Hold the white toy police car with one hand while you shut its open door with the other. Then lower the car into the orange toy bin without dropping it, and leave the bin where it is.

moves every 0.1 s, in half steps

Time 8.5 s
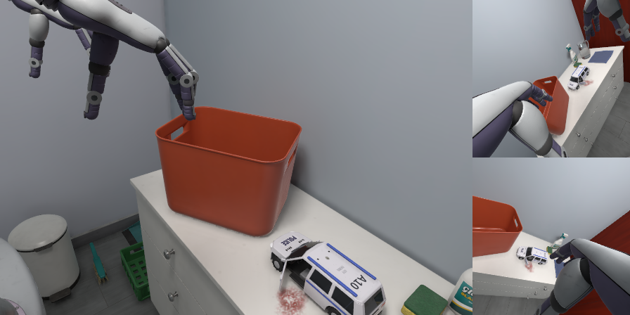C528 R468535357500600499596500526106t516488636i528615637m506616638r482616634 L418536410501600500404501473105t517512636i528385637m505384638r482384634

hold
R511508505499498502500
R528522515499496502500
R548538525498494503500
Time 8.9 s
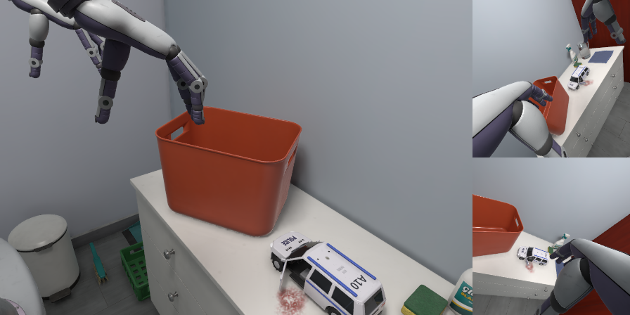C528 R472538359499600498596502528106t516488636i528615637m506616638r482616634 L418536410501600500404501473105t517512636i528385637m506384638r482384634

R566554531497492505500
R577562535497490505500
R579566536496490502500
R580568537499490502500
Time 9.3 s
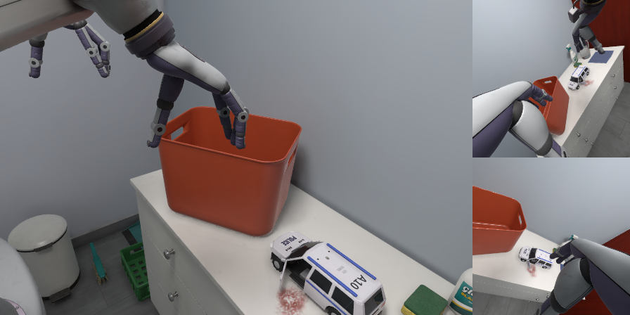C528 R488552367495600495593507535106t516488636i528615637m505616638r482616634 L418536410501600500404501473105t517512636i528385637m505384638r482384634

R579568536499490502500
R578568533499490502500
R580572535499490502500
R576570532500490500500
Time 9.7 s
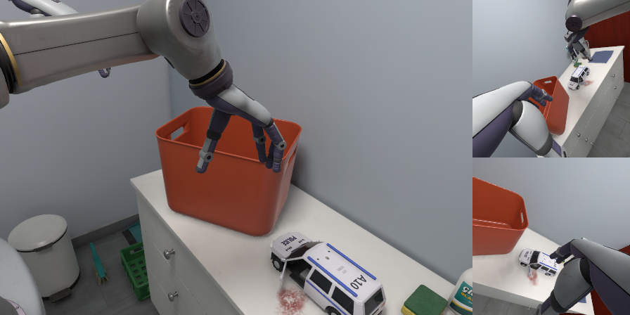C528 R505567374492600494590510542106t516488636i528615637m505616638r482616634 L418536410501600500404501473105t517512636i528385637m505384638r482384634

R576570532500490500500
R576572532502490501500
R576574532502490501500
R573576530501490498500
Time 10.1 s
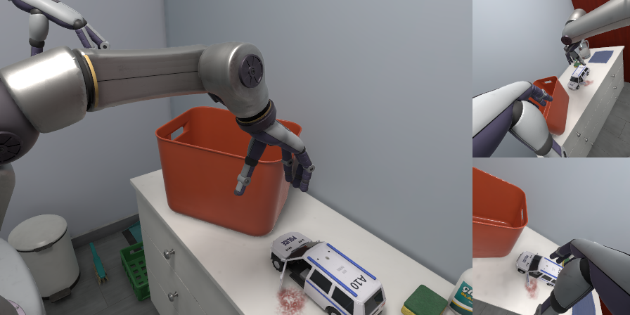C528 R521583381491599494586511549106t516488636i528615637m506616638r482616634 L418536410501600500404501473105t517512636i528385637m505384638r482384634

R572578532501490498500
R571576529502492497500
R571576529502492497500
R569578528503490495500
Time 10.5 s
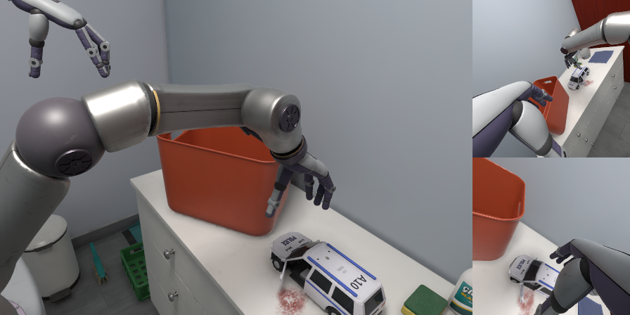C528 R536601388492600495583509555106t516488636i528615637m505616638r482616634 L418536410501600500404501473105t517512636i528385637m506384638r482384634

R567580529501490494500
R566580526501492494500
R563578527503492495500
R553566521503494495500
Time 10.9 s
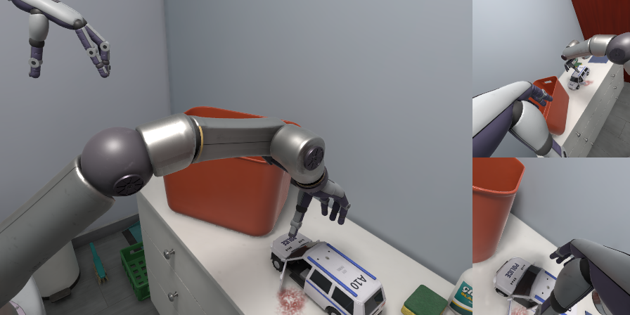C528 R550618393496600496579506561106t516488636i528615637m505616638r482616634 L418536410501600500404501473105t517512636i528385637m505384638r482384634

R541552518501496494500
R524528510
R510510503501498498500
hold
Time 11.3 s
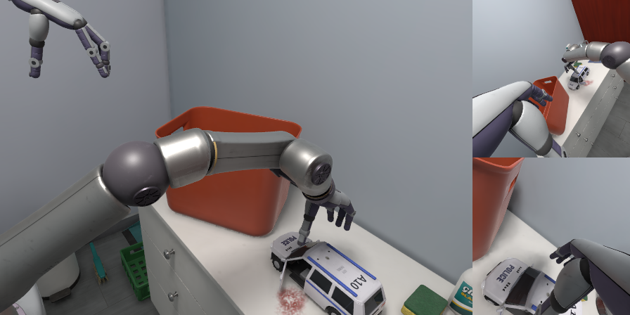C528 R554623395498600497578504562106t516488636i528615637m505616638r482616634 L418536410501600500404501473105t517512636i528385637m506384638r482384634

hold
R500504500
R503520499
R504538498
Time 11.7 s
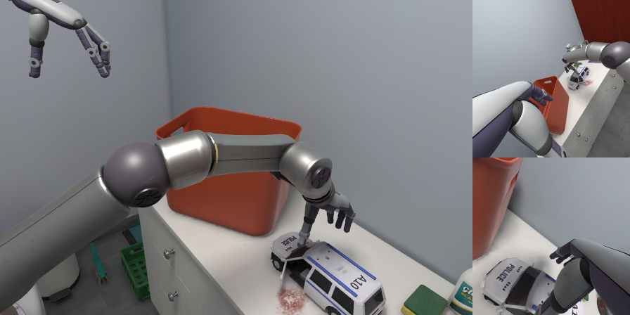C528 R554626395498600497578504562106t516488636i528615637m506616638r482616634 L418536410501600500404501473105t517512636i528385637m506384638r482384634

R507550497
R505554499
R504554500
R503546499
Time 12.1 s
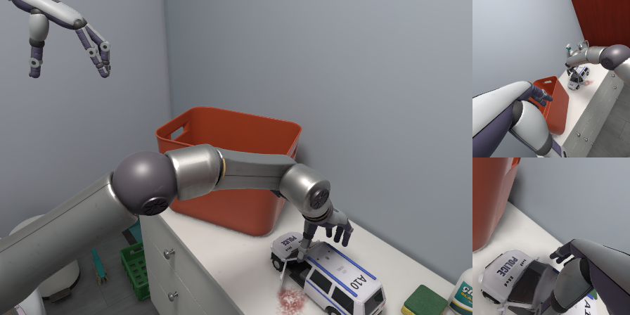C528 R556637395498600497578504562106t516488636i528615637m505616638r482616634 L418536410501600500404501473105t517512636i528385637m505384638r482384634

R501540498
R500534500
R500520500
hold
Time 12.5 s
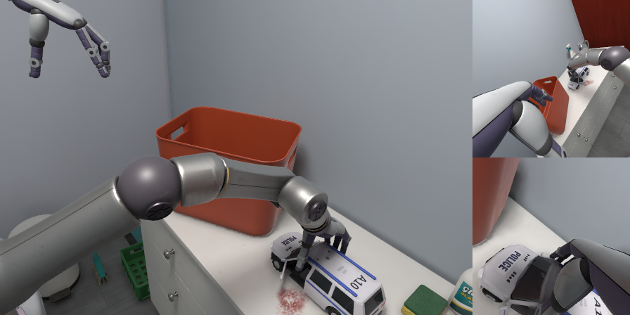C528 R556643395498600497578503562106t516488636i528615637m505616638r482616634 L418536410501600500404501473105t517512636i528385637m505384638r482384634

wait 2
Rt500505501i500495501m500495500r500495500
hold
Rt500504501i499494500m500495500r500495500
Rt500506500i500496500m500495500r500495500
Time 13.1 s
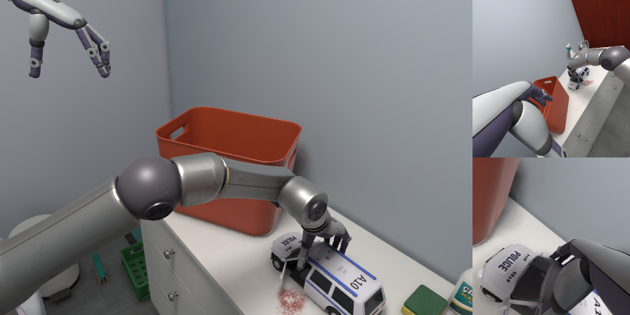C528 R556643395498600497578503562101t517492637i528609638m506611638r483611634 L418536410501600500404501473105t517512636i528385637m505384638r482384634

Ri500496500m500495500r500495500
Rt500499500i500495500m500495500r500495500
Ri500501500m500495500r500495500
Ri500501500m500495500r500495500
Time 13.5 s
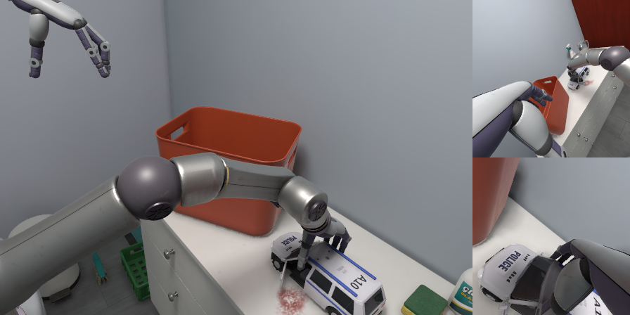C528 R556643395498600497578503562096t517493637i527605638m506605638r483605634 L418536410501600500404501473105t517512636i528385637m505384638r482384634

Rm500495500r500501500
Rm500495500r500501500
Rm500495500
Rm500495500
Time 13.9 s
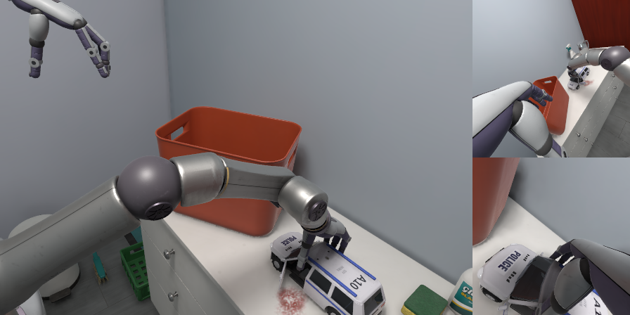C528 R556643395498600497578503562094t517492637i528607638m506598638r483606634 L418536410501600500404501473105t517512636i528385637m505384638r482384634

Rm500495500
Rm500495500
Rm500495500
Rt500509502i500496501m500498500r500499500
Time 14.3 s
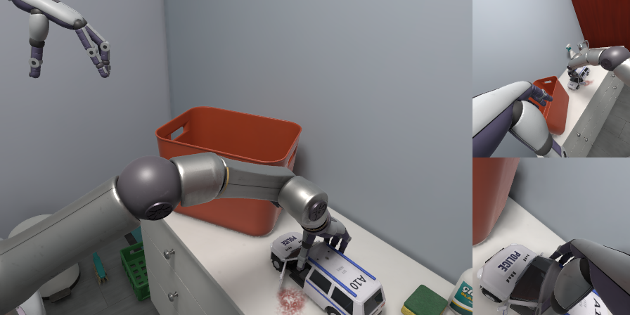C528 R556643395498600497578503562091t517492637i528606638m505593638r483605634 L418536410501600500404501473105t517512636i528385637m506384638r482384634

Rt500526503i499486502m500494499r500496500
Rt501542501i498478501m500489498r500494501
Rt501545499i498477500m500486497r501493501
Ri498477500r501492501
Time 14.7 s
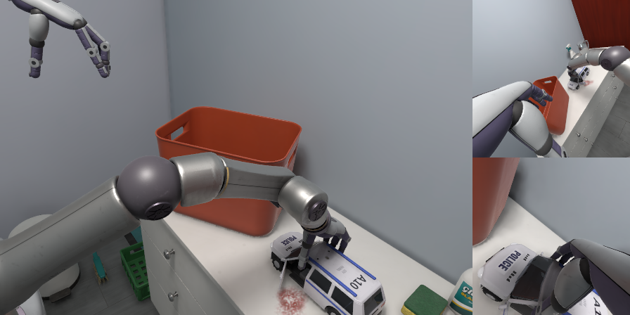C528 R556643395498600497578503562083t517498638i527602639m505593638r483604634 L418536410501600500404501473105t517512636i528385637m505384638r482384634

Rt501542499r500493500
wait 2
R500494500 L516512496498506496500
R499490502t500542499r501492501 L536526494496514491500
R497482501500498500500 L556538489496522484500
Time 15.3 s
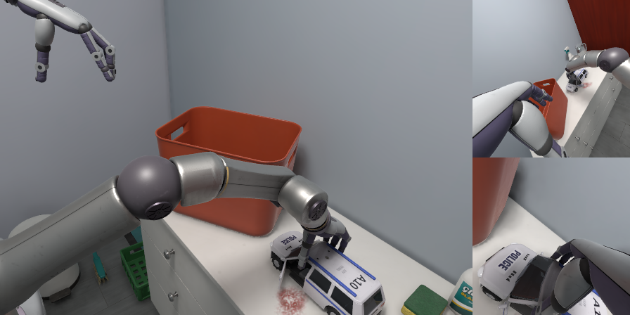C528 R555643395498600497578504562083t517498638i527602639m506593638r483604634 L422539409503600499403503477105t517512636i528385637m506384638r482384634

R493478500 L570546484495528478500
R490478501500496500500 L578552480496528476500
R485478502 L584558478497528475500
R479476499500496500500 L582562477498528473500
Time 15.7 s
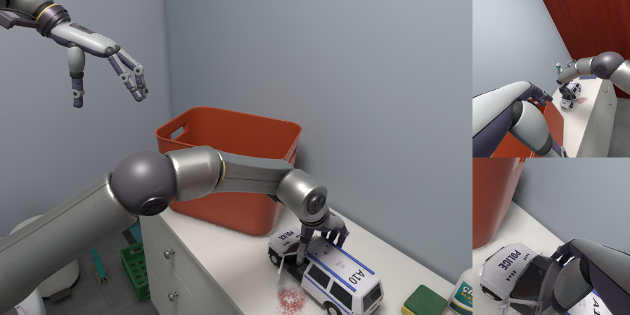C528 R553638395498600497577504564083t517498638i527602639m506593638r483604634 L439550405519598494402518497105t517512636i528385637m505384638r482384634

R474476501499494502500 L582566477499528471500
R471480501499494502500 L578568475502526471500
R469480500499494502500 L574572475503526469500
R468478499499492502500t499541499i499478501r500493500 L571578473503524469500
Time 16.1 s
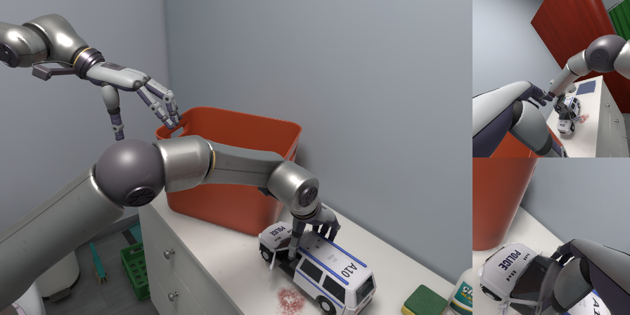C528 R547634395498600496574505567083t517498638i527602639m505593638r483604634 L457564400537592490409538518105t517512636i528385637m506384638r482384634

R469478500499492502500 L565580474505522468500
R472478499499494502500 L556582473508522467500
R472478499499494502500 L552588473506520466500
R469476500499494502500 L545586476506518466500
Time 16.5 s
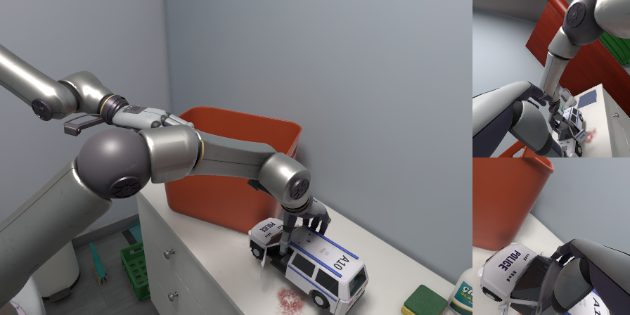C528 R541630394497600495570506571084t517498638i527603639m506593638r483604634 L470581394555582487424556533105t517512636i528385637m506384638r482384634

R469474500499494502500 L540586477507516465500
R473474502499494502500 L535578477506512464500
R473476502499494502500 L534578479506510464500
R473476502499494502500 L531572484506508464500
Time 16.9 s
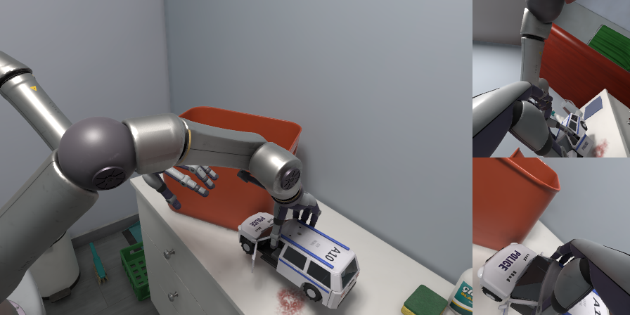C528 R535624395496600494567507574084t517498638i527603639m505593638r483604634 L479599389574566485445571544105t517512636i528385637m505384638r482384634

R472476504499494502500 L530568485504504463500
R471476506499494502500 L532568486505500461500
R472478504501494503500 L531564491505498461500
R475480503501494503500 L532564494504494463500
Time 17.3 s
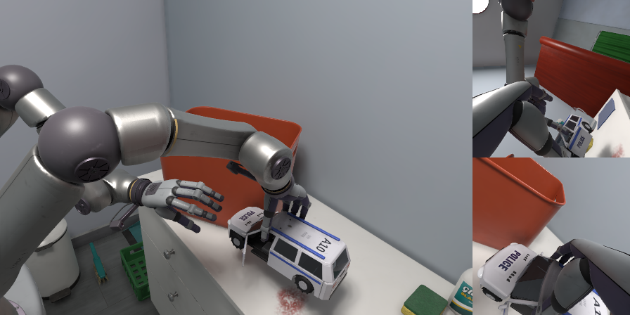C528 R529620395495600494563508577084t517498638i527603639m505593638r483604634 L486612387589544486467581548105t517512636i528385637m505384638r482384634

R476482504500494500500 L532562494502492462500
R478482505500496500500 L530570493502490462500
R481484505499496502500 L527574491504490463500
R485486502 L521576489505488465500
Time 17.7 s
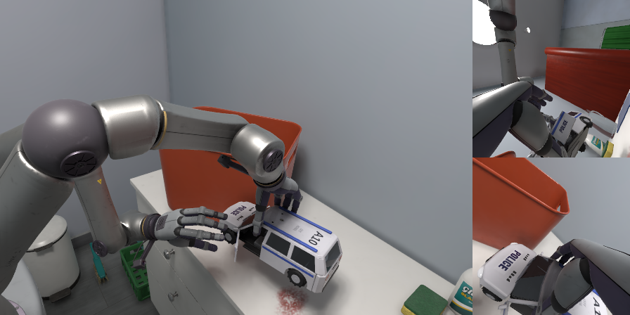C528 R524616396495600494560508579084t517498638i527603639m506593638r483604634 L493626386598518494487586549105t517512636i528385637m505384638r482384634

R486488503502498501500 L514576488504488467500
R489490503502498501500 L506564487502490473500
R492492502500498500500 L502548489503494480500
L500524493502496489500
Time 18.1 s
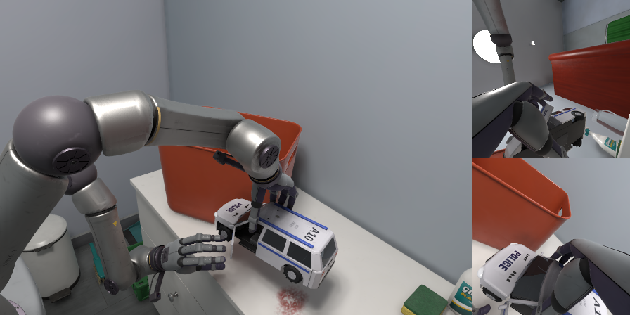C528 R521615397495600494559508580084t517498638i527603639m506593638r483604634 L495639384600498501501586550105t517512636i528385637m505384638r482384634

Rt499541499i499477500m500487498r500492501
R500498500 L500500500
hold
Ri499478500r500493500 L503500499
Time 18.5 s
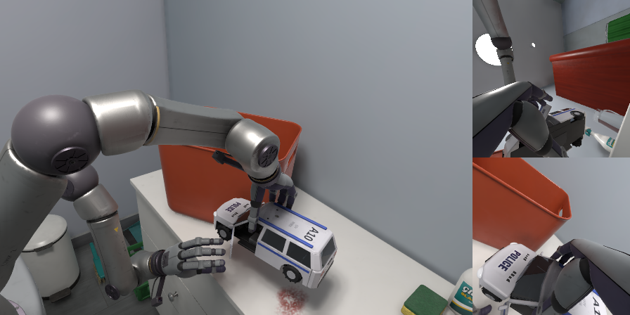C528 R521615397495600494559508580083t516498638i527602639m505593638r483604634 L495640384600496502502586551105t517512636i528385637m505384638r482384634

L515502495499502502500
L527506491
L535506489501500503500
L538504491
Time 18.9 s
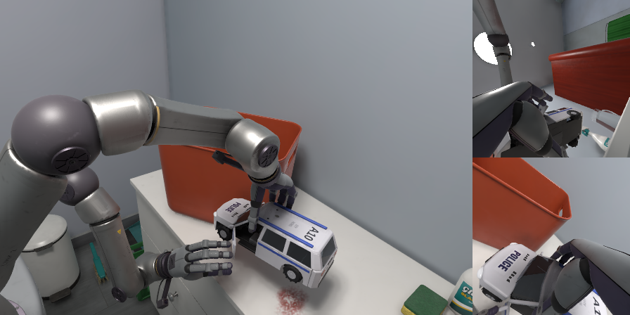C528 R521615397495600494559508580083t516498638i527602639m505593638r483605634 L500641382600498501501586551105t517512636i528385637m505384638r482384634

L540500499
L538502507
L533502511
L523500512
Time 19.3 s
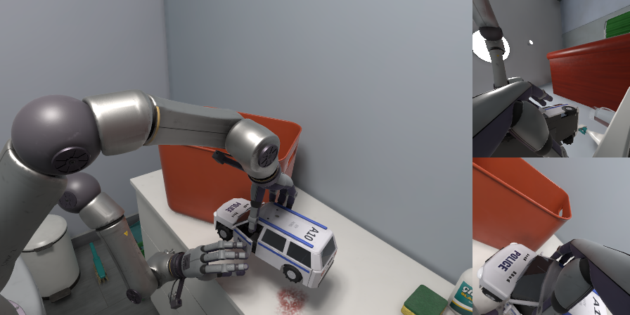C528 R521615397495600494559508580083t516498638i527602639m506593638r483605634 L508641383600498501501586551105t517512636i528385637m506384638r482384634

Rt501540500i499478501r500492501 L516502512
L513502510
hold
hold
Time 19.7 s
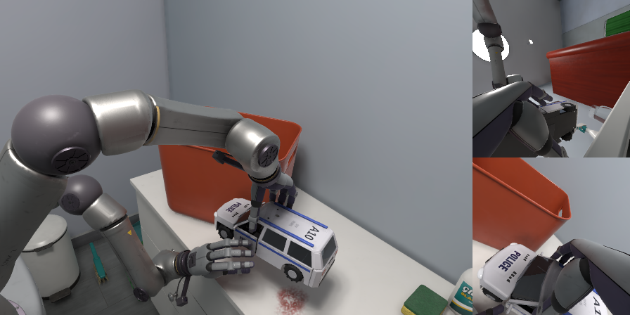C528 R521614397495600494559507580084t516498638i527603639m505593638r483605634 L511641385600498501501586551105t517512636i528385637m505384638r482383633

hold
L482496491501502498500
R498496499 L459492482504504498500r500502501
R488476500500496500500 L435490484509508496500
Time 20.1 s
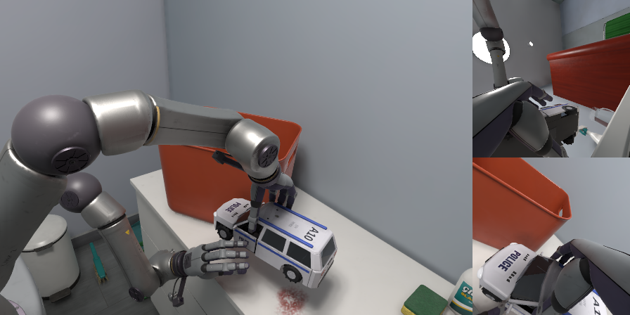C528 R521614397495600494559508580084t516498638i527602639m506593638r483605634 L507640383600497500503585552105t517512636i528385637m506384638r482384634

R477454500500494500500 L423490493515512495500
R464430501501492498500t502540499i499478500r500493500 L431492498515512495500r500499500
R456412503501488498500 L448494497512510496500
R450402509501486498500 L471498498
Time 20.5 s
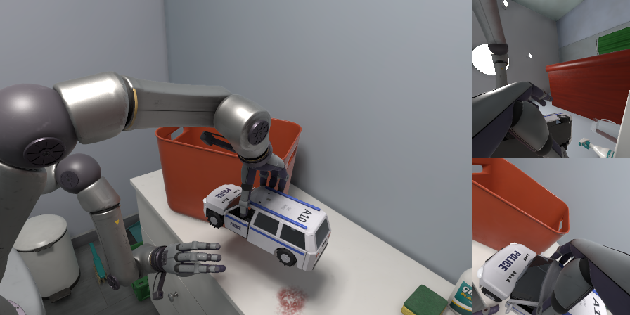C528 R514600397496600495554507584083t516498638i527602639m505593638r483604634 L493639381600494492510580560105t517512636i528385637m506384638r482384634

R451406515500486500500
R451404522501488498500i499478501r500492501
R453404530503488499500
R457410539505488499500
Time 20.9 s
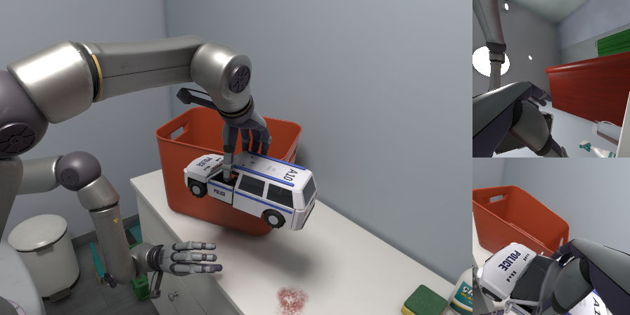C528 R504580402498600495545505589083t517498638i527603639m506593638r483604634 L492639381599494491510579560105t517512636i528385637m506384638r482384634

R461414549507490497500i499477500r500493500
R465422561508492498500
R469430575510492499500i499478500r500493500
R476444586511494497500
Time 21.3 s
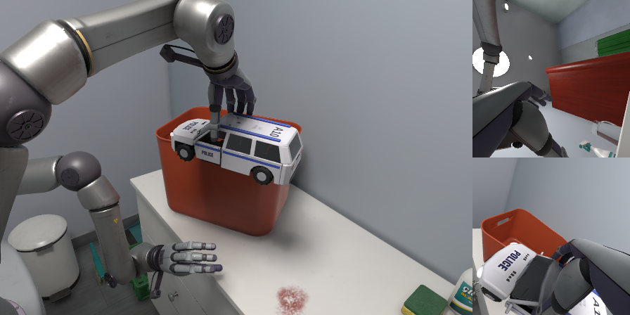C528 R496563415500600501539499592083t517498638i527602639m506593638r483604634 L492639381599494491510579560105t517512636i528385637m505384638r482384634

R478456594512496496500
R482474599509496496500
R484486603508494495500
R486504604506494494500
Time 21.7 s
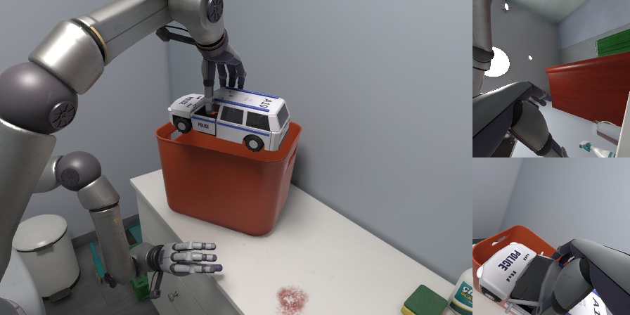C528 R491557437503600508535492593083t517498638i527602639m505593638r483604634 L492639381599494491510579560105t517512636i528385637m506384638r482384634

R482514602506492494500i499478501r500492501
R481528601504492493500i499478501r500492501
R484534588501492494500i499478500r500492501
R488536565499492495500i499478500r500493500
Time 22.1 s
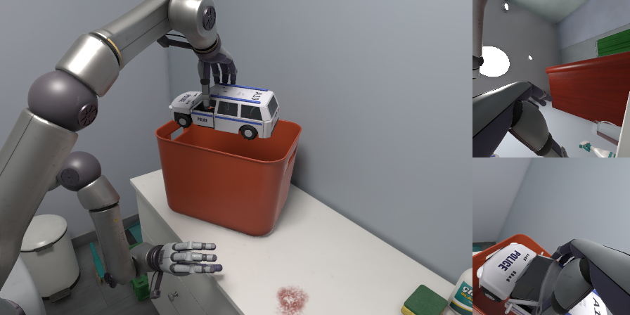C528 R487563458506599511530488595083t517498638i527602639m505593638r483604634 L492639381599494491510579560105t517512636i528385637m506384638r482384634

R492532540500494496500i499478500r500493500
R497516517i499478500r500493500
Ri499478500r500493500
Ri499479500r500493500
